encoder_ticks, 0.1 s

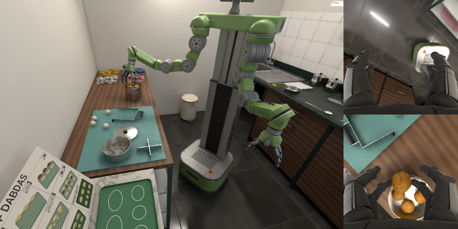R joints 65 18 49 45 151 137 145, 389 -640 167, 36 11 -93, 27 -96 -1, 86, tips 18 -51 147, 18 50 147, -18 32 147, -18 -29 147. L joints 44 -23 62 73 60 -148 105, 343 453 84, 0 0 -100, 0 -100 0, 126, tips 18 74 147, 18 -74 147, -18 -74 147, -18 74 147. Torso joints 707. Base. Camera 1124 503 708, -63 -56 -54, -68 74 3
2788,2253,2601,2565,3765,3610,3698,86,18,-51,147,18,50,147,-18,32,147,-18,-29,147,2552,1792,2757,2874,2729,369,3248,126,18,74,147,18,-74,147,-18,-74,147,-18,74,147,707,0,0,2048

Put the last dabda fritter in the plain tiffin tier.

2817,2312,2551,2537,3799,3554,3749,86,18,-51,147,18,51,147,-18,28,146,-18,-25,146,2552,1792,2758,2874,2729,369,3249,126,18,74,147,18,-74,147,-18,-74,147,-18,74,147,707,0,0,2048
